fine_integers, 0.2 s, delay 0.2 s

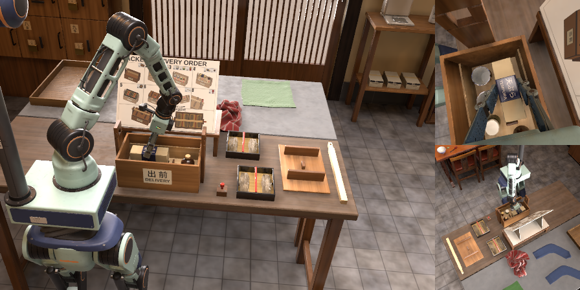R 381 -156 910, 6 34 -94, 100 0 6, 51. Base. Camera -1005 -481 1931, 82 3 -58, 7 -100 5
38138,-15575,91025,-20483,-20735,-4227,5100,0,0,0

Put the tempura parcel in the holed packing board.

38171,-15573,90309,-20479,-20737,-4225,4127,0,-1,0
